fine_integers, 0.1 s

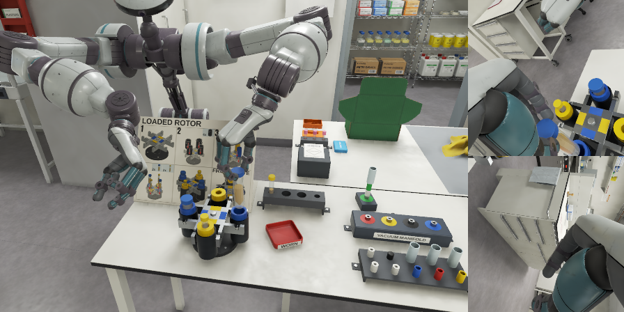R 897 151 244, 77 -37 -53, 42 91 -1, 16, tips 22 33 153, 23 84 155, 9 54 93. L 758 442 258, 1 1 -100, -72 69 0, 25, tips 22 -35 153, 30 -81 155, 5 -79 154. Base. Camera 1454 551 698, -86 -14 -50, -15 99 -3
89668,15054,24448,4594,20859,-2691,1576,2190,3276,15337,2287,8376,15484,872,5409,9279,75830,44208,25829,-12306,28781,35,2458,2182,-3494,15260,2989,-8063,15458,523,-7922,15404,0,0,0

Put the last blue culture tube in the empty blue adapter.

89666,15052,24450,4594,20859,-2690,1563,2192,3218,15335,2253,8275,15474,842,5481,9249,75827,44327,25229,-12325,28823,-144,959,2338,-4906,14882,2992,-7043,15196,563,-7390,15221,7,-10,-2
